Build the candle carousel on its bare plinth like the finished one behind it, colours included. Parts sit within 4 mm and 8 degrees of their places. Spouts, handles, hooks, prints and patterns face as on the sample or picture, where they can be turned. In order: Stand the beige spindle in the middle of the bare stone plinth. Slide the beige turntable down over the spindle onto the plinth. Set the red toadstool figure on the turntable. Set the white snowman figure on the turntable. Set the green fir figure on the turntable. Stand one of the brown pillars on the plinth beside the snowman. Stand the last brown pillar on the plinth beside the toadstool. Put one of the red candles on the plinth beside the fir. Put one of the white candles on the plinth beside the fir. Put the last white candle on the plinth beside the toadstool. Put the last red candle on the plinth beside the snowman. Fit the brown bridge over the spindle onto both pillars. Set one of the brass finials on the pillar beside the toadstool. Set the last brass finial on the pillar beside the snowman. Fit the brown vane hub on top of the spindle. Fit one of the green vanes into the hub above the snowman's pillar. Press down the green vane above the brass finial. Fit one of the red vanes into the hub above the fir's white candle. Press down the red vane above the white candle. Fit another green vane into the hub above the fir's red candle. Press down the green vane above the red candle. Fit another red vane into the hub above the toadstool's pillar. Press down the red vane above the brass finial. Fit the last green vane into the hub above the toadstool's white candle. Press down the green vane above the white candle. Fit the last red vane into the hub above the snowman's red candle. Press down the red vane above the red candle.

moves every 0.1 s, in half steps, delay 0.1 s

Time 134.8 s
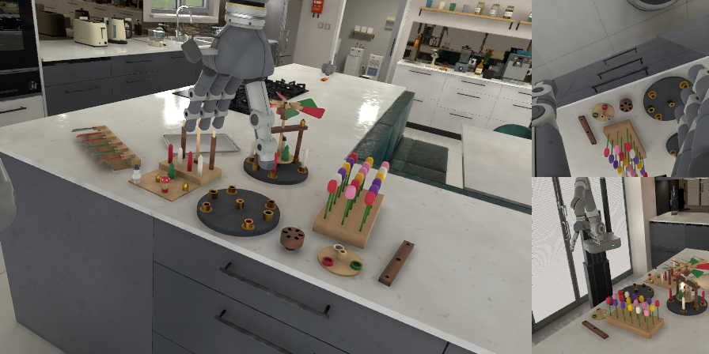C525 R493557399500600500437500577152t500408676i530590678m500590678r470590678e400462376

hold
B500500494
B500500479
R501500498 B500500462
B500500455
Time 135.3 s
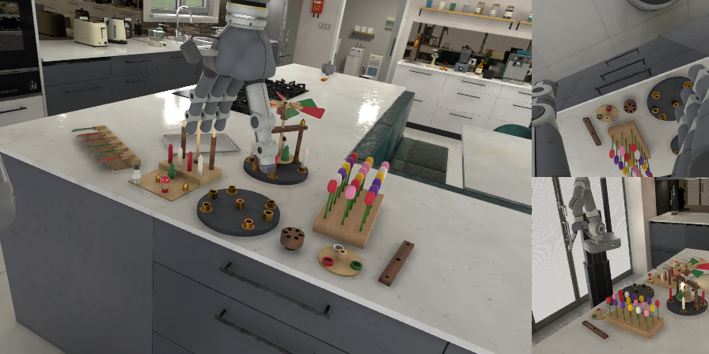C525 R494557394500600500440500580152t500408676i530590678m500590678r470590678e400462375

B500500460
B500500476
B503500492
B514500501
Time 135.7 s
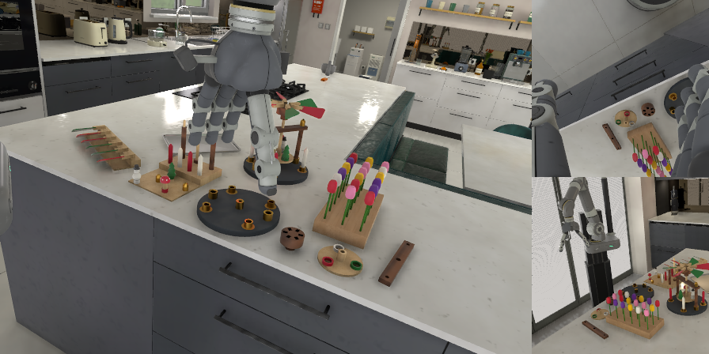C525 R495557380500600500448500586152t500408676i530590678m500590678r470590678e400462371

B528500502
B541500501
B551500501
B557500501
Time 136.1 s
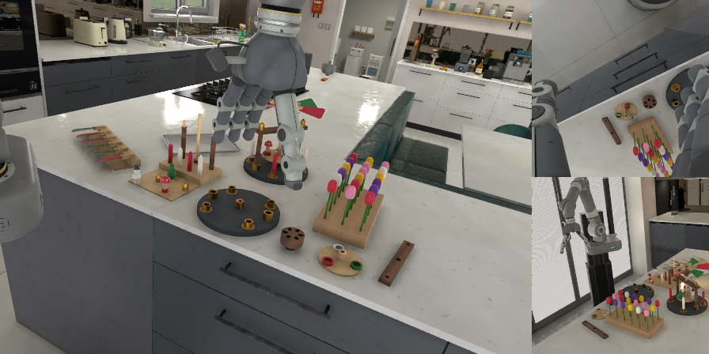C525 R507557388500600500448500585152t500408676i530590678m500590678r470590678e410462376

B558500500
B556500500
B549500500
B539500500
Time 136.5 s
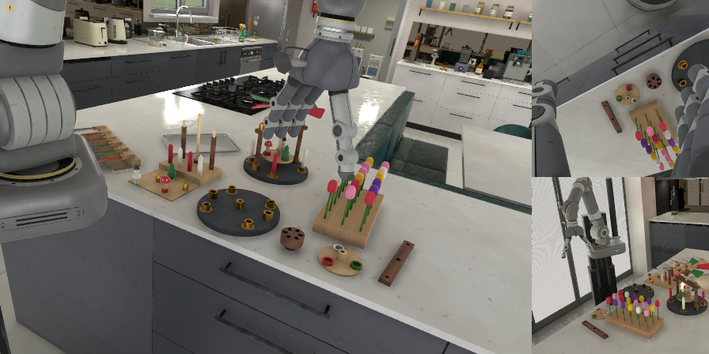C525 R529557402500600500448500585152t500408676i530590678m500590678r470590678e431462390

B527500500
B513500501
B502500506
B499500514
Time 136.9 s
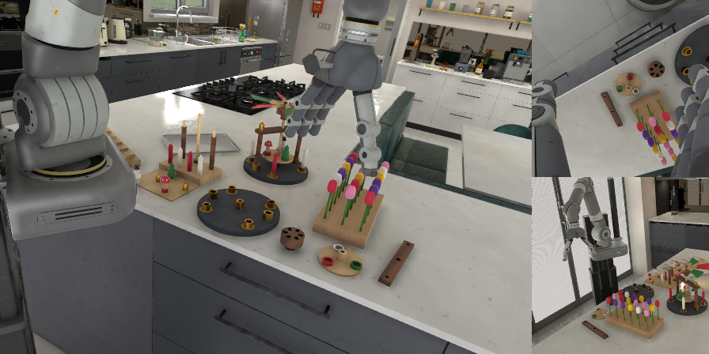C525 R538558407500600500448500585152t500408676i530590678m500590678r470590678e442462396

B499500517
hold
hold
hold
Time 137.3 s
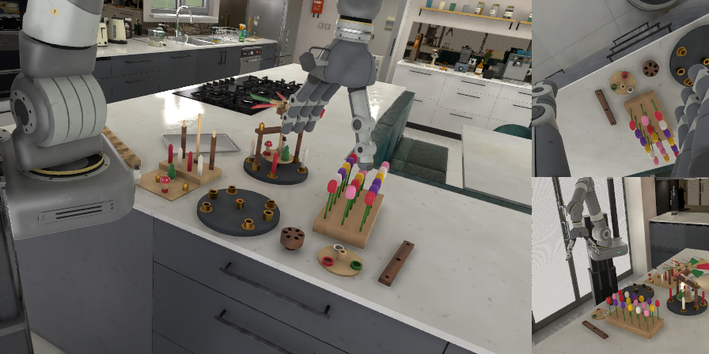C525 R536557412500600500445500583152t500408676i530590678m500590678r470590678e442462397

hold
hold
hold
Ri500506497r500506497
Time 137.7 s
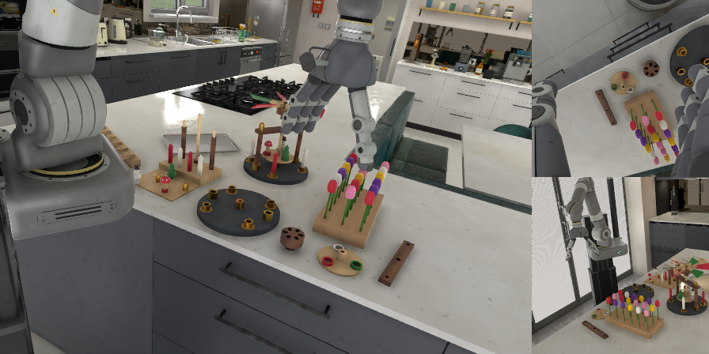C525 R536557411500600500445500583152t500408676i530590678m500590678r470590678e442462397

Ri500517492r500517492
Ri500522488r500522488
Ri500522487r500522487
Ri500517488r500517488
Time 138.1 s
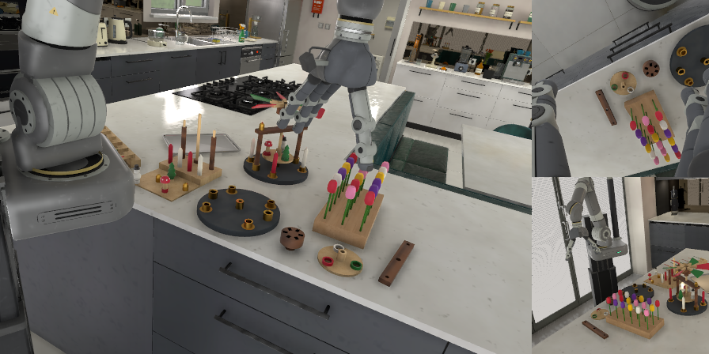C525 R536557411500600500445500583152t500408676i530608669m500590678r470608669e442462397

Ri500513490r500513490
hold
Ri500504496r500504496
R499498502t500504500m500496500
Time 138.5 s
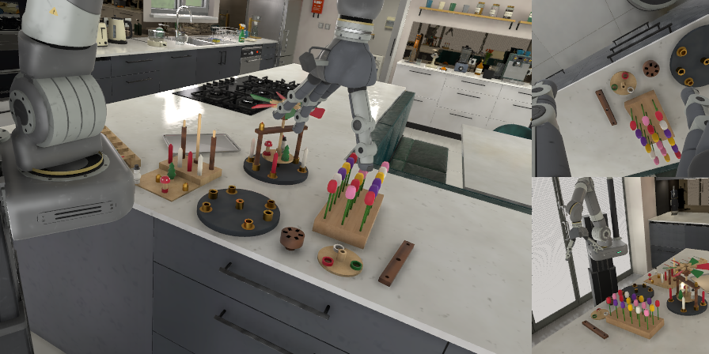C525 R536557411500600500445500583152t500407676i530624658m500590678r470624658e442462397

R496488507t500512500m500488500
R488478519
R474476545t500510499m500490499
R459478571502500501500t500508499m500490499
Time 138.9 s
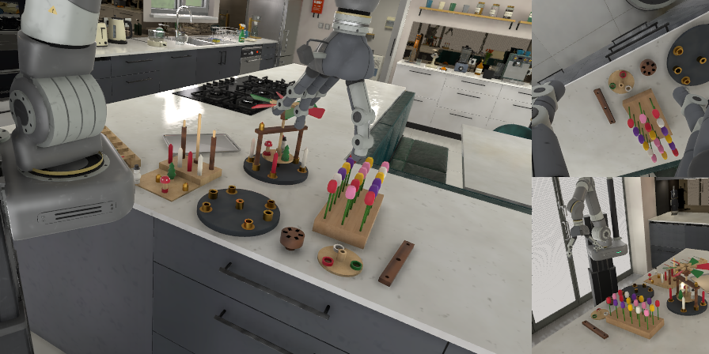C525 R533554416500600500445500583135t500419676i530620661m500577678r470620661e438461400

R451486588t500507500m500489500
R447496594t500507500m500488500
R447502594502500501500t500507500m500488500
R445506593503498502500t500507500m500488500
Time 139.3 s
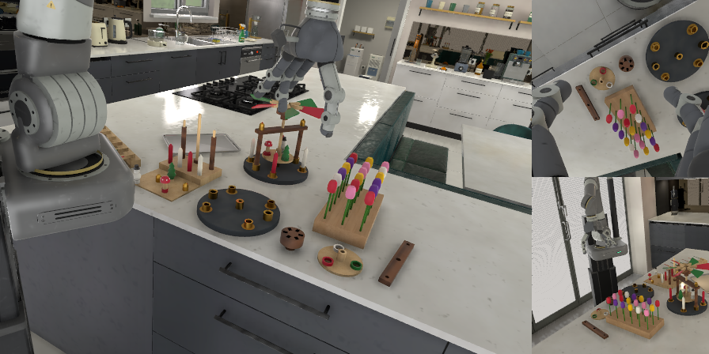C525 R524552434500600501445499583115t500427676i530620661m500565678r470620661e432460405

R445508593t500508500m500488500
R447510594t500508499m500488500
R447512594503500502500t500509500m500488500
R447514594t500509500m500488500
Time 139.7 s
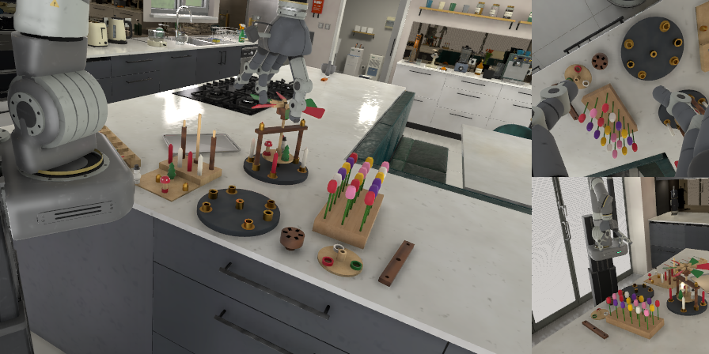C525 R511554455499600502444498583092t500435676i530620661m500550678r470620661e427460409

R448516593503500502500t500510500m500488500
R448516593t500510500m500488500
R448518593t500510500m500488500
R448518593503498502500t500511500m500488500e543506499
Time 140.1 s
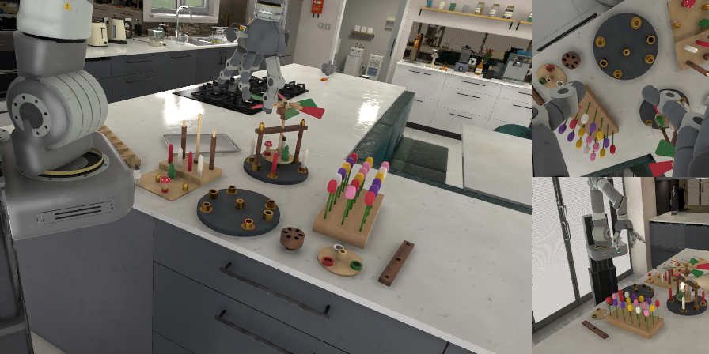C525 R500558476498600503445497583068t500445676i530620661m500536678r470620661e430460411

R448520593t500512500m500488500e554510501
R449522591t500512500m500495500e558512509
R447524594504500500500t500512500m500495500e561516520
R447524594t500512500m500498500
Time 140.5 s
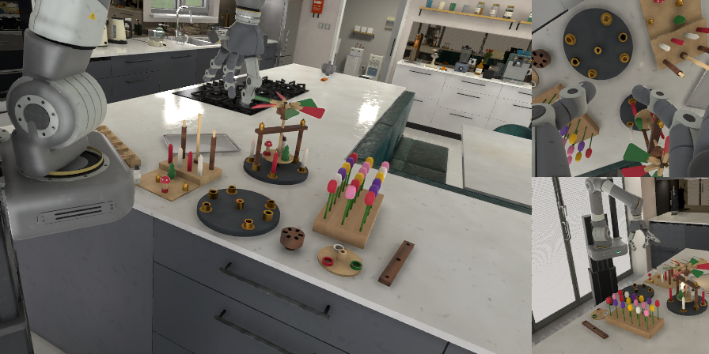C525 R488562497497600504444495583044t500458676i530620661m500525678r470620661e442462412

R448526590t500513500
R449528591503500502500t500505500m500499500
R449530591t500503499i500504496m500494498r500504496
R452532590t500504500i500505495m500499500r500505495
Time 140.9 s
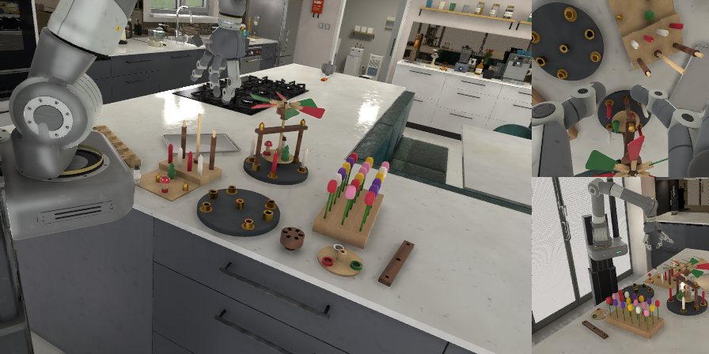C525 R476568517496600505445494583030t500469676i530620662m500523678r470620662e455468421

R450534589504498500500t500504499i500505496m500497499r500505496
R451538588t500508498i500502498m500492497r500502498
R457544579t500501500i500505495m500501500r500505495
R463548569t500504499i500503497m500496499r500503497
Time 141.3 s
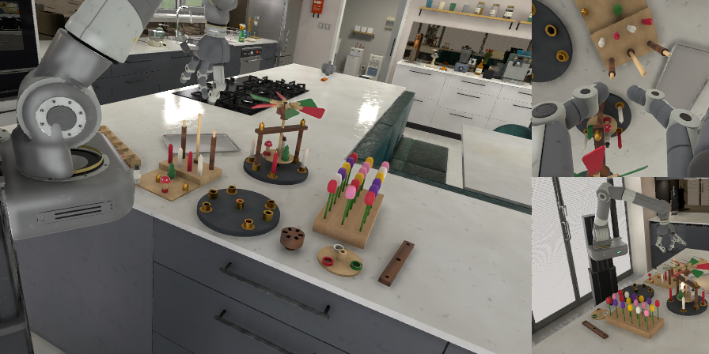C525 R464577537495600506444493582019t500474675i530619662m500517676r470619662e462476437

R475542546t500500501i500505496m500506502r500505496
R491530522m500505502
R500514504
Ri500504496r500504496
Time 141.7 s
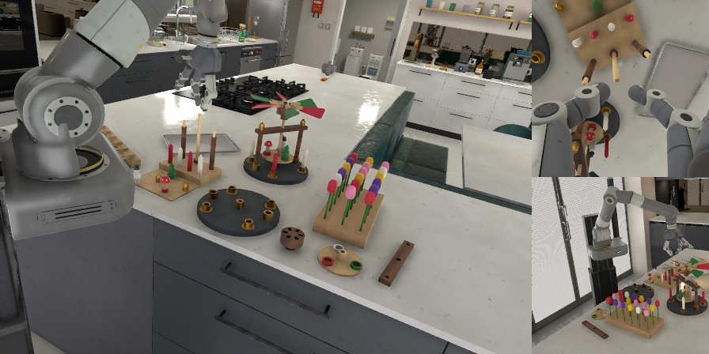C525 R460585546496600506444493582023t500475676i530622660m500521678r470622660e464482448

hold
Ri500503497r500503497
R503502499i500504496r500504496
R501514498
R499528497i500503497r500503497
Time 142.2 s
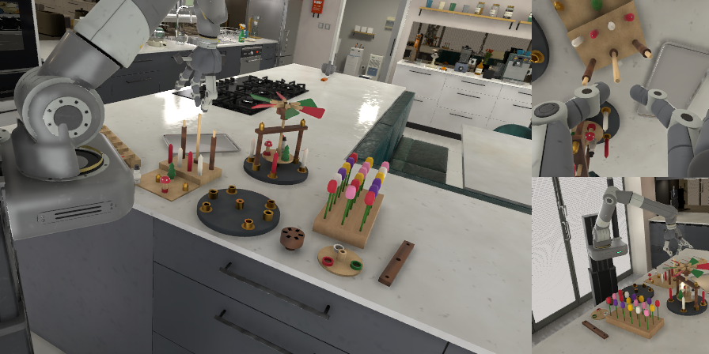C525 R460585546496600507444492582024t500475676i530621660m500522678r470621660e465482448

R499538497e516514505
R499542497
R501534498
R500524500i500503497r500503497
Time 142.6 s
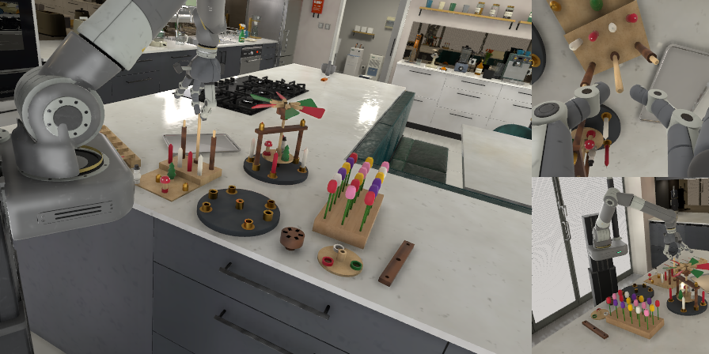C525 R460593545496600506444492582024t500475676i530621661m500522678r470621661e467485450

hold
hold
R499500497i500503497r500503497
Rt500505500i500505495m500495500r500505495
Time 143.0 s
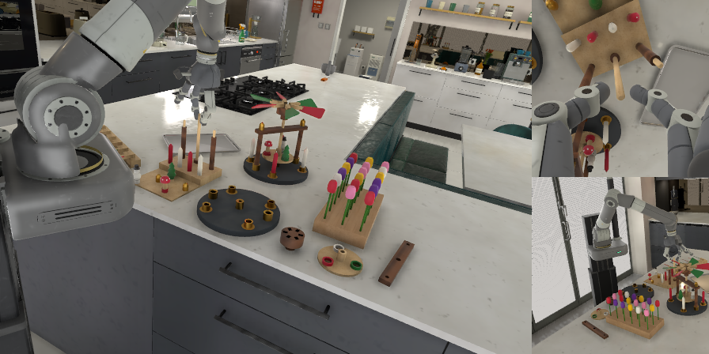C525 R460596545496600507444492582024t500475676i530619662m500522678r470619662e468486451

R500500500
Rt500505500m500494500
Rt500505500m500494500
Rt500505500m500494500
